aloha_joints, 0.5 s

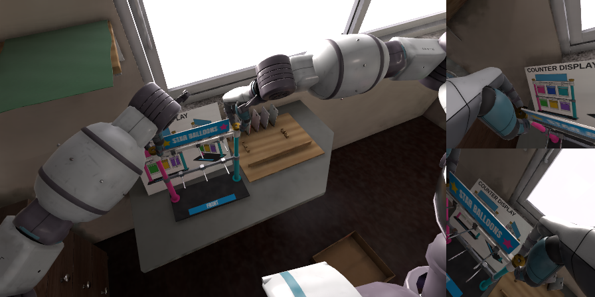R joints 129 22 -90 112 67 -75 68, 656 149 339, 0 -1 -100, 90 43 0, 9, tips 17 38 153, 23 79 154, 9 55 79. L joints 106 76 -63 126 59 -106 90, 616 430 341, 1 -2 -100, -65 -76 1, 14, tips 22 -33 153, 23 -82 155, 9 -54 84. Torso joints 429. Base. Camera 132 279 865, 63 -9 -77, -21 -98 -5
[1.849, 1.325, -1.105, 2.203, 1.026, -1.852, 1.579, 0.12, 0.022, -0.033, 0.153, 0.023, -0.082, 0.155, 0.009, -0.054, 0.084, 2.246, 0.389, -1.570, 1.955, 1.161, -1.310, 1.195, 0.07, 0.017, 0.038, 0.153, 0.023, 0.079, 0.154, 0.009, 0.055, 0.079, 0.429, 0.000, 0.000, 0.000]

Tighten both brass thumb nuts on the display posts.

[1.832, 1.363, -1.093, 2.213, 1.029, -1.750, 1.421, 0.00, 0.023, -0.049, 0.149, 0.025, -0.067, 0.151, 0.009, -0.055, 0.082, 2.246, 0.383, -1.571, 1.954, 1.161, -1.313, 1.203, 0.00, 0.023, 0.052, 0.149, 0.024, 0.069, 0.151, 0.009, 0.055, 0.079, 0.429, 0.000, 0.000, 0.000]
